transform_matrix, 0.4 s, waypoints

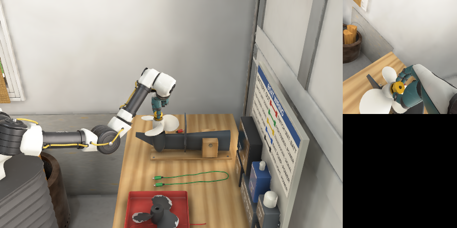R 616 -352 1045, 0 0 -100, 71 71 0, 29, tips 15 26 124, 24 69 125, 5 71 125, -10 40 60, -21 40 54. Base. Camera -476 -1125 1872, 71 46 -53, 54 -84 -1
matrix: -0.709 0.706 -0.001 0.616 0.706 0.709 -0.003 -0.352 -0.001 -0.003 -1.000 1.045; gripper: 0.029; thumb: 0.015 0.026 0.124; index: 0.024 0.069 0.125; middle: 0.005 0.071 0.125; ring: -0.010 0.040 0.060; little: -0.021 0.040 0.054
base: 0.000 0.000 0.000

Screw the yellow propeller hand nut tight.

matrix: -0.027 1.000 -0.005 0.617 1.000 0.027 -0.001 -0.352 -0.001 -0.005 -1.000 1.044; gripper: 0.014; thumb: 0.021 0.068 0.104; index: 0.021 0.048 0.118; middle: 0.005 0.049 0.116; ring: -0.010 0.041 0.058; little: -0.021 0.040 0.052
